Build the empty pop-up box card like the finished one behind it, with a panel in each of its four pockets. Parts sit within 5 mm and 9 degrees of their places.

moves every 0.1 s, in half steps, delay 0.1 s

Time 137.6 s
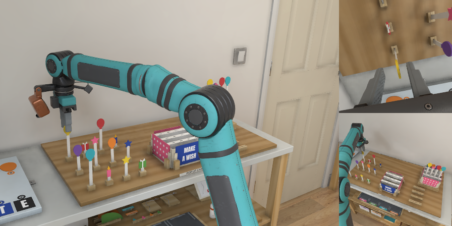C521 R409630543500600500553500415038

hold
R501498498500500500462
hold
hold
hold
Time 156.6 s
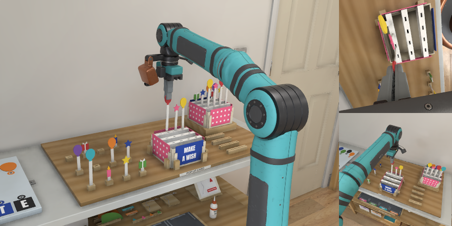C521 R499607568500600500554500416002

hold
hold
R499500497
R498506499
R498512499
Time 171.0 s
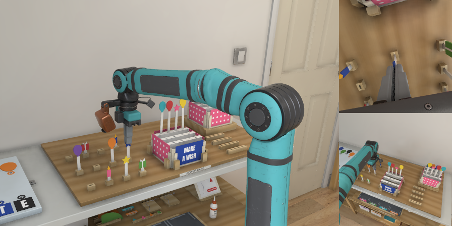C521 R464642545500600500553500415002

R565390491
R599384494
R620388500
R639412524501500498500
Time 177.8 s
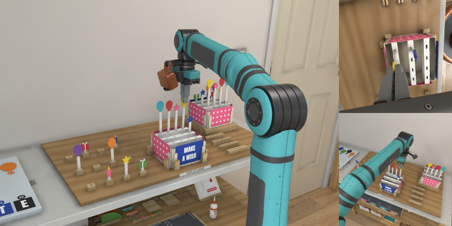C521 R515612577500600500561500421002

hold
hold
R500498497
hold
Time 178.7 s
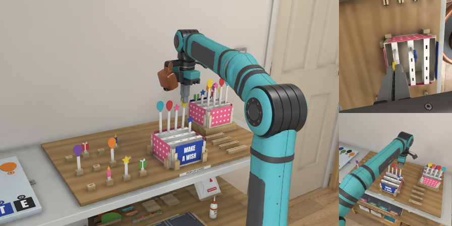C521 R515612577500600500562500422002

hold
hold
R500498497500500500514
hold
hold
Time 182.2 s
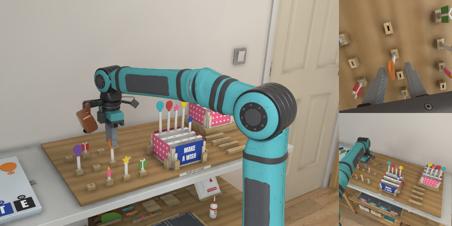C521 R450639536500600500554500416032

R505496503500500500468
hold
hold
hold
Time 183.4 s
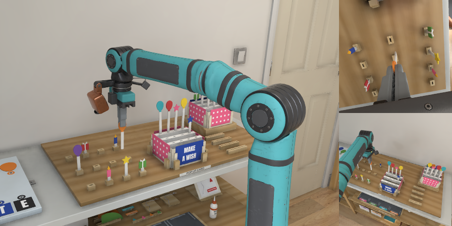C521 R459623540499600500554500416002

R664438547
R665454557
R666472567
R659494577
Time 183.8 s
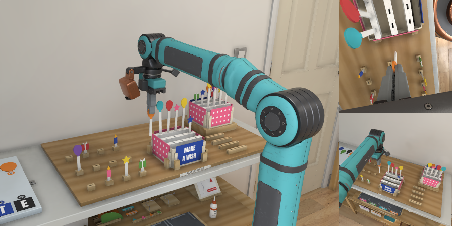C521 R487612548499600500554500416002

R648512580
R619526570
R586530552
R549524531
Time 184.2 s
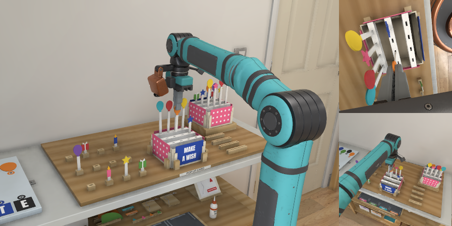C521 R509614560499600500554500416002

R523514512
hold
hold
hold
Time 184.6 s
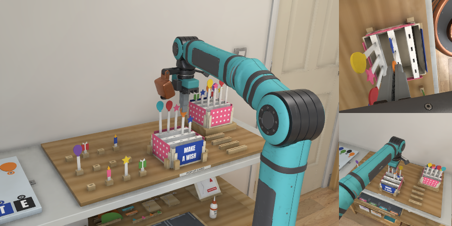C521 R513617563500600500554500416002

R501504498
R500510500
R500516500
R498518499500498500500
R499520497500488500500
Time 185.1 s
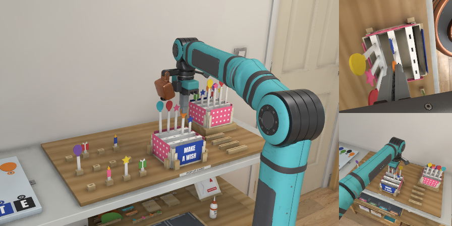C521 R513618564500600500554500416002

R500518496500480500500
R502514497500480500500
hold
hold
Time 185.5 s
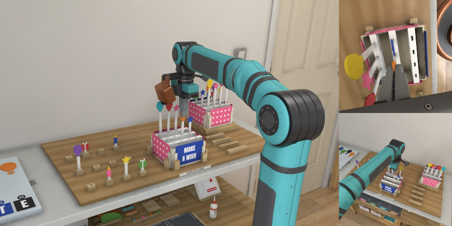C521 R513622563500600500560500420002

hold
hold
hold
R500496497500500500514
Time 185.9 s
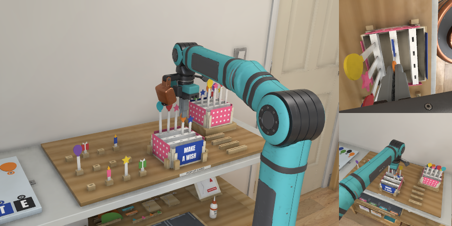C521 R513622564500600500562500421002

hold
hold
hold
R501486498
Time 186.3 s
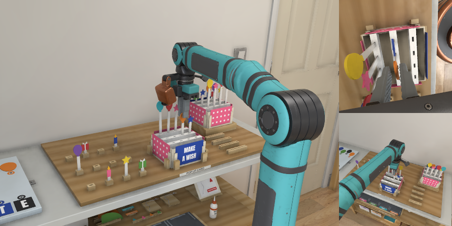C521 R513622564500600500562500421016

R501458498
R495426496502500501505
R480396497500502500500
R455388495500506500511
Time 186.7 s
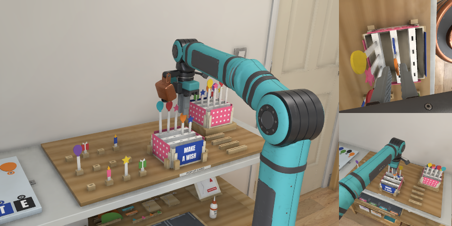C521 R513617564500600500562500421021

R420406498500512500500
R398444498500514500505
R401496499500514500500
R424538497500512500500
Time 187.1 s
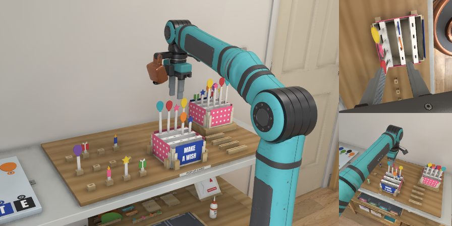C521 R503602564500600500558500418037

R456566497
R479566496
R493546496
hold
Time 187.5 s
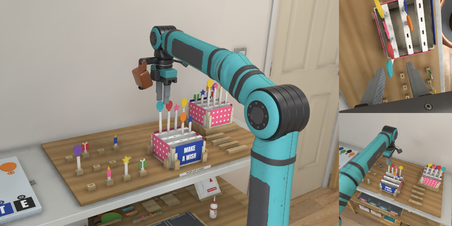C521 R494610564500600500554500416037

hold
hold
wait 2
R498498499500500500463
hold
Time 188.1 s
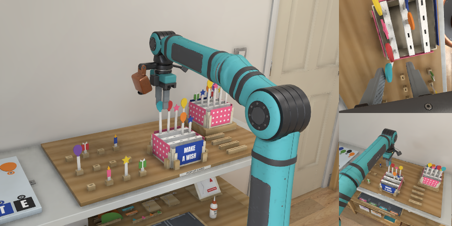C521 R493613564500600500554500416037

hold
hold
hold
hold
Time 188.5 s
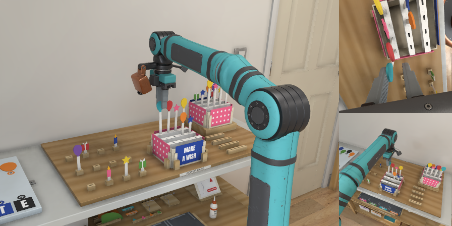C521 R493613564500600500554500416014

hold
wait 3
R501494498
R501490498
R499488497
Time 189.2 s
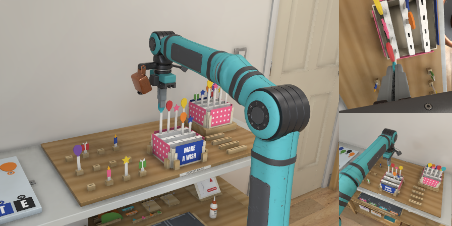C521 R493613564500600500554500416002

R500488496
R500492496500498500500
R502498497500488500500
R501504498500480500500
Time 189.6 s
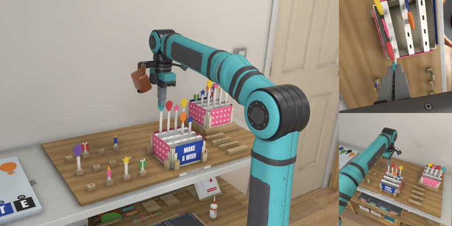C521 R493611564500600500554500416002

R501506498500480500500
hold
hold
hold
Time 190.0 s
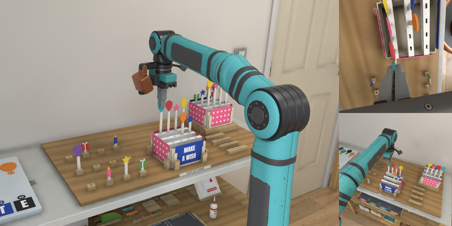C521 R493613564500600500562500421002

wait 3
R501496496
hold
hold
R500498497500500500514
R500498497
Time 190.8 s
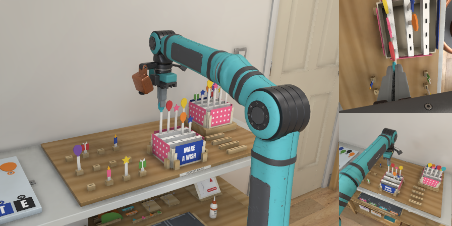C521 R493612564500600500562500421002

hold
hold
R497482495
R490456490
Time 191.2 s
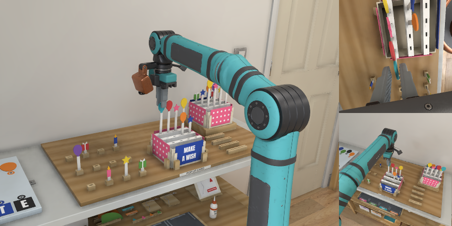C521 R493612564500600500562500421016

R469448475502500501503
R439462457502502501500
R407496437500504500500
R381528422500506500500
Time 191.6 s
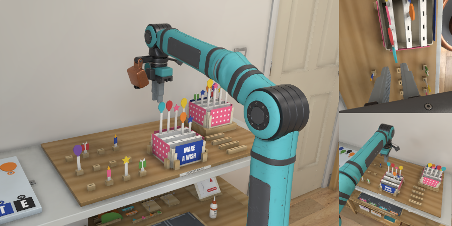C521 R487606560500600500561500421019

R365550413500506500505
R359560408500506500500
R358562407500506500500
R356564405499506502500
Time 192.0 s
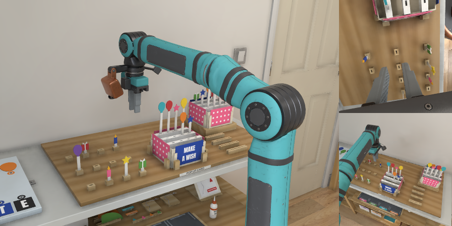C521 R469612549500600500559500419024

R357564405499506502505
R356564406499506502500
R360564408501506503500
R362566411501506503500
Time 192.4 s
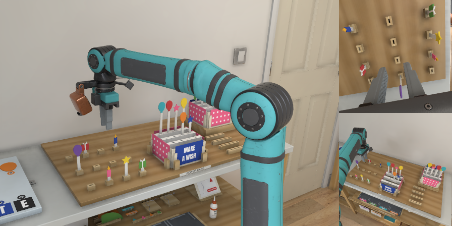C521 R444624532501600500556500417029

R385570423501504503503
R416574445499504502500
R454564468
R480542487
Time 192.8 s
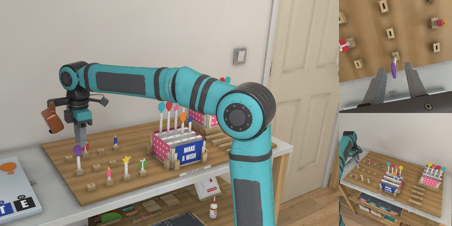C521 R426635521501600501554500416032

hold
hold
hold
hold
hold
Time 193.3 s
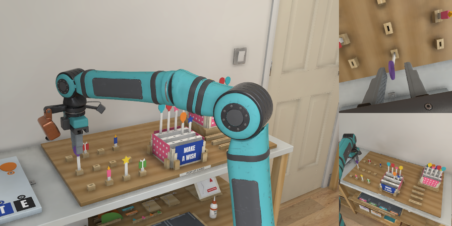C521 R424639520500600500553500415032

hold
hold
R503498502
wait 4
R501498498500500500468
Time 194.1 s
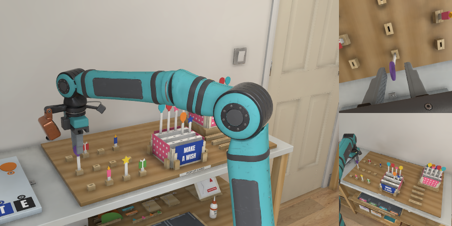C521 R424639520500600500553500415032

hold
hold
hold
R503480499
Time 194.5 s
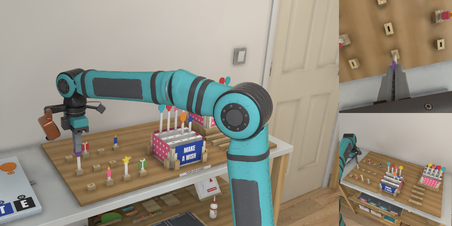C521 R424639520500600500553500415002

R506450499
R514412504
R530378512
R558368525
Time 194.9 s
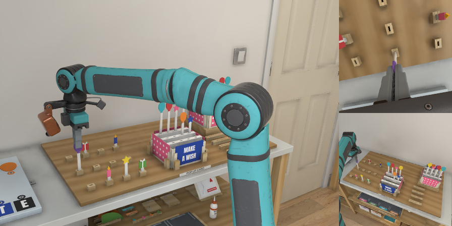C521 R424634520500600500553500415002

R589378539
R616404552
R636432562
R647458567
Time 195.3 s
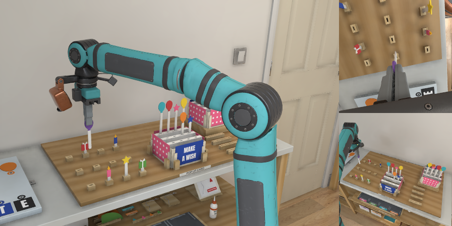C521 R436615526500600500553500416002

R652472570
R655478572
R655478572
R657480571
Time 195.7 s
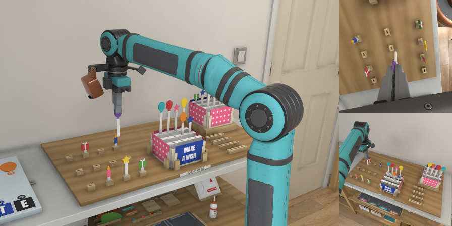C521 R459609536499600499554500416002

R657480571
R655480569
R655482569
R640500563
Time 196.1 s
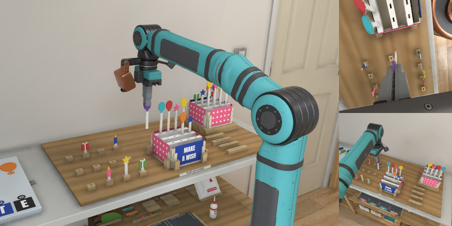C521 R480606547499600499554500416002

R618528553
R584554539
R550572522
R525566509
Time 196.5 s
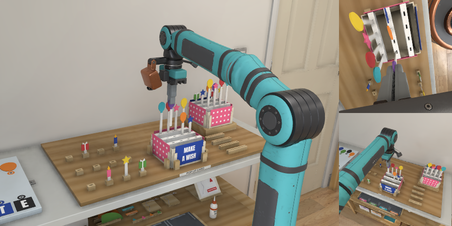C521 R503608557499600500553500415002

R509544501
hold
hold
hold
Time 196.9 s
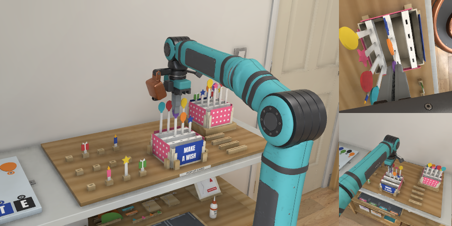C521 R506617559500600500553500415002

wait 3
R499498497
hold
hold
R499500497
R498506499
R498512499
R498520499500498500500
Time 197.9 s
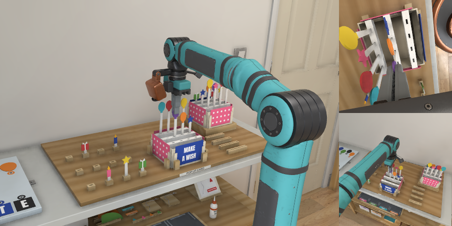C521 R506617559500600500553500415002

R499522497500488500500
R500524496500480500500
R502516497500480500500
hold
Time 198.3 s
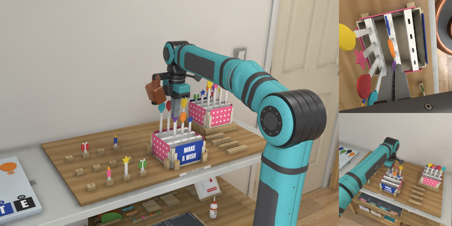C521 R505621559500600500557500418002

hold
hold
hold
R500498497500500500514
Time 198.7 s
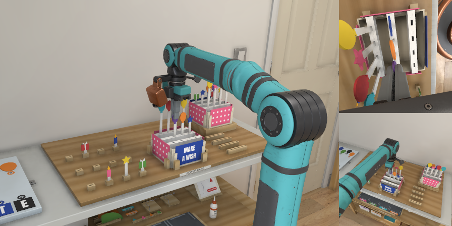C521 R506622559500600500562500421002

hold
hold
hold
hold
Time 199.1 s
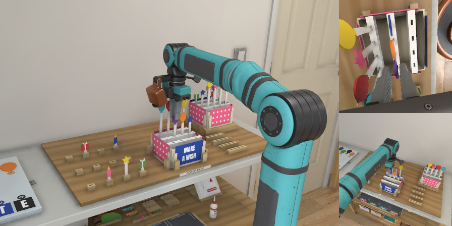C521 R505622559500600500562500421016

R500478497
R498450496
R491418485
R478398470500502500504
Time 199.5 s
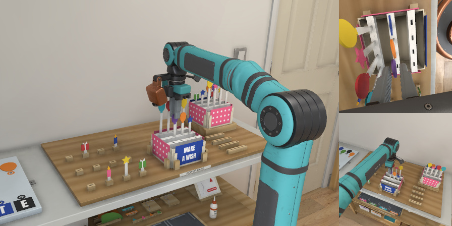C521 R505620559500600500562500421016

R458414450
R438450426500504500500
R423502410500506500500
R414544399500506500504
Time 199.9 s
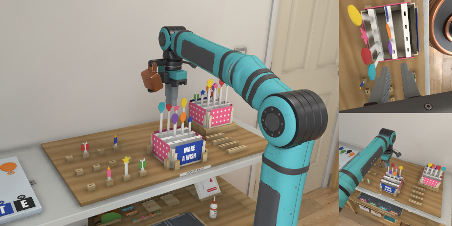C521 R500607553500600500561500421020

R411572395500506500500
R411588395500506500500
R412594397500506503500
R411598397500506503504
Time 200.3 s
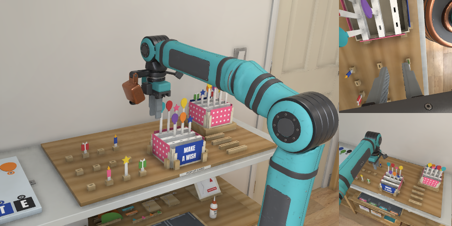C521 R486615537501600500558500419024

R413596398500506503500
R415596401499506502500
R429590416499506502500
R447582439
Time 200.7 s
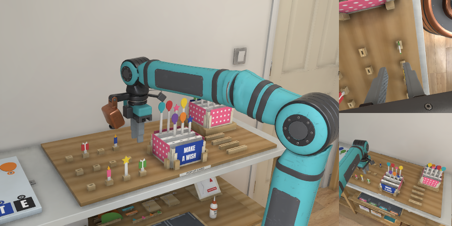C521 R472631521501600501555500417028

R469562463
hold
R497514493
hold
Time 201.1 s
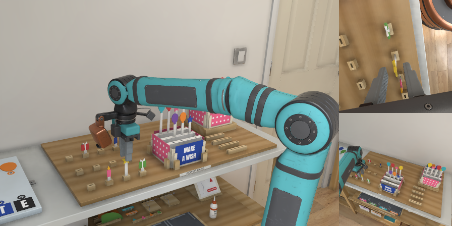C521 R465642513500600500554500416028

hold
hold
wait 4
R503500502500500500493
R502500504500500500472
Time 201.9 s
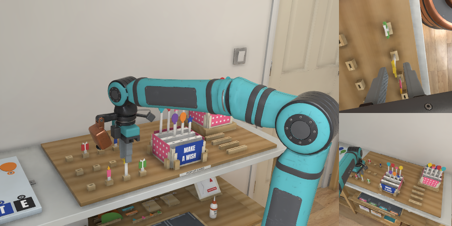C521 R465642513500600500554500416028

hold
R502498501
hold
R503492499
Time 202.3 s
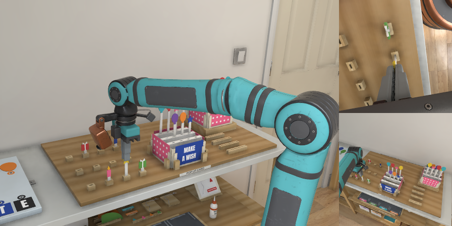C521 R465643514500600500554500416002

R504464500
R507426504
R519384519
R536362540
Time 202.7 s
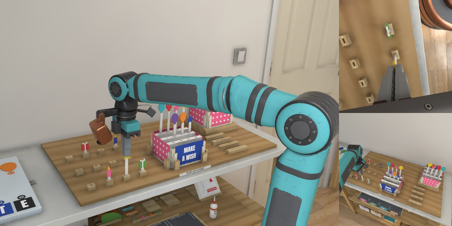C521 R466636514500600500554500416002

R562372573
R586402600
R604444623501502498500
R613478634
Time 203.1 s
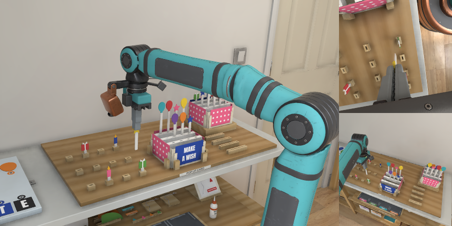C521 R473619523499600500554500416002

R617500636
R614512631
R594520606
R567524578
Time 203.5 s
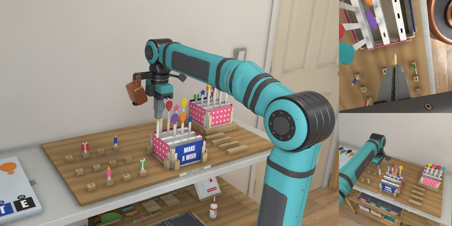C521 R490617544499600500553500415002

R539518543
hold
hold
R503500499
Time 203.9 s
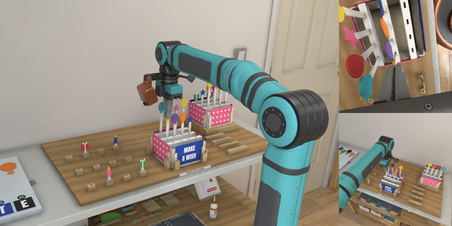C521 R499620554500600500553500415002

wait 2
R501504498
R500510496
R500518496
R500522496
